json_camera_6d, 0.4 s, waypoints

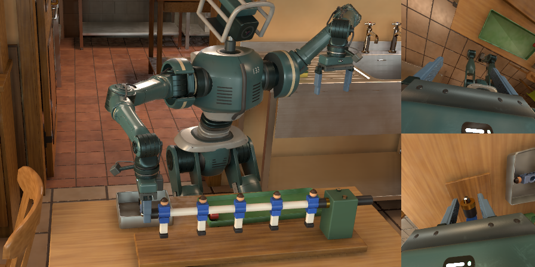R -153 224 1630, -4 92 38, -19 -38 90, 44. L 447 -151 1983, -5 92 39, -91 12 -39, 110. Base. Camera 984, 5 -92 -39
{"right": {"position": [-0.153, 0.224, 1.630], "rotation": [-0.980, 0.034, -0.195, -0.193, -0.381, 0.904], "gripper": 0.044}, "left": {"position": [0.447, -0.151, 1.983], "rotation": [0.410, 0.372, -0.833, -0.911, 0.121, -0.394], "gripper": 0.110}, "base": [0.000, 0.000, 0.000]}

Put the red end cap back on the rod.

{"right": {"position": [-0.140, 0.153, 1.610], "rotation": [-0.980, 0.035, -0.195, -0.194, -0.381, 0.904], "gripper": 0.044}, "left": {"position": [0.447, -0.151, 1.983], "rotation": [0.410, 0.372, -0.833, -0.911, 0.121, -0.394], "gripper": 0.110}, "base": [0.000, 0.000, 0.000]}
